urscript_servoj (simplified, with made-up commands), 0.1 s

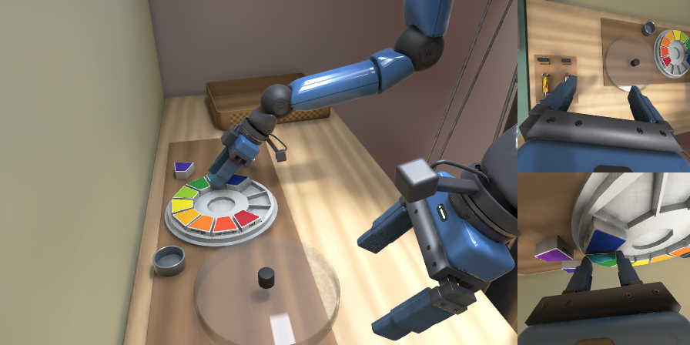R joints 17 -8 87 2 -38 -2, 503 -337 51, 63 -17 -75, 26 97 0, 45. L joints 11 -2 114 26 -91 148, 494 197 213, 40 -37 -84, -47 -87 16, 94. Torso joints 816. Base. Camera 726 409 528, -35 -78 -52, -91 42 -3
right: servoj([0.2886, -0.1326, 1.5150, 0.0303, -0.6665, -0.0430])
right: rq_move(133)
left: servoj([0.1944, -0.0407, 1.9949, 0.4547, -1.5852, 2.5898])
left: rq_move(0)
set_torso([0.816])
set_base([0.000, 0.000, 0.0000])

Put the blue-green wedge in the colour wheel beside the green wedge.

right: servoj([0.2886, -0.1301, 1.5048, 0.0308, -0.6590, -0.0433])
right: rq_move(147)
set_base([0.000, 0.000, 0.0001])
